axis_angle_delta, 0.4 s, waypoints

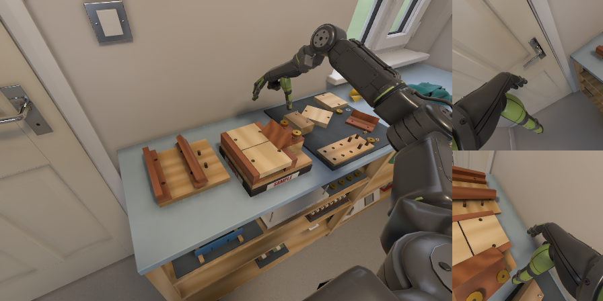R 561 -439 171, 2 2 -100, 85 52 3, 96, tips 15 -12 123, 24 105 124, 7 106 125, -10 40 66, -21 39 59. L 480 328 318, 0 0 -100, -100 0 0, 96, tips 15 12 123, 21 -106 124, 4 -106 125, -13 -107 122, -28 -104 102. Base. Camera 96 -38 513, 65 -33 -69, -45 -89 0

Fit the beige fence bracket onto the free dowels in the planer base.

right position: 0.4 -14.1 -8.2; rotation: -0.02 0.00 -1.00 28.1; thumb: 0.0 0.0 0.0; index: 0.0 0.0 0.0; middle: 0.0 0.1 -0.1; ring: 0.0 0.0 0.0; little: 0.0 0.0 0.0
left position: 0.0 0.0 0.0
base: 0.0 0.0 0.0
